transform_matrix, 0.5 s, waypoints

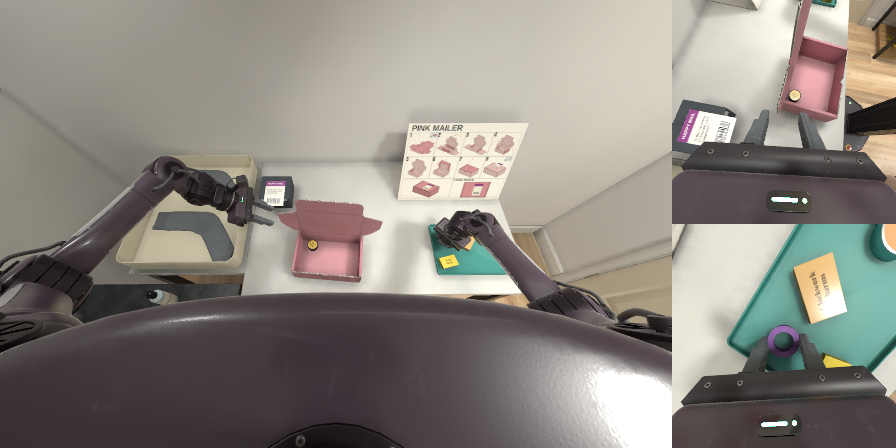R 472 -413 18, 17 -20 -97, -77 -64 0, 43. L 480 207 202, 6 -64 -77, -99 -12 1, 42. Base. Head 0 63. Camera 119 0 855, 45 0 -89, 0 -100 0
right matrix: 0.619 -0.767 0.166 0.472 -0.741 -0.641 -0.197 -0.413 0.258 -0.001 -0.966 0.018; gripper: 0.043
left matrix: 0.097 -0.993 0.065 0.480 -0.761 -0.116 -0.638 0.207 0.641 0.013 -0.767 0.202; gripper: 0.042
base: 0.000 0.000 0.000
head: -0.001 1.099

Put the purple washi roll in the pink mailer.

right matrix: 0.717 -0.650 0.254 0.444 -0.612 -0.760 -0.217 -0.335 0.334 0.000 -0.943 0.083; gripper: 0.033
left matrix: 0.097 -0.993 0.065 0.480 -0.762 -0.116 -0.637 0.207 0.641 0.012 -0.768 0.202
head: 0.001 1.098
